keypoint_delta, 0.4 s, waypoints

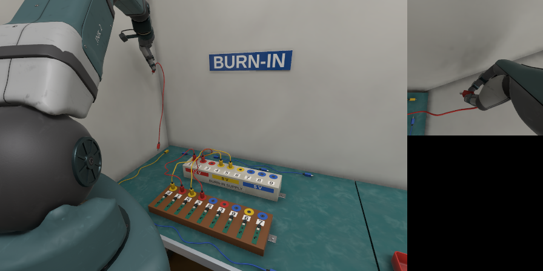R -221 55 915, 23 96 17, -39 -7 92, 0, tips 18 37 124, 19 57 126, 7 45 63. Base. Camera 508, -2 39 92, 100 6 0

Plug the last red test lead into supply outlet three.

R501594487518493506515494505t502510497i499489496m500500501 B500500500
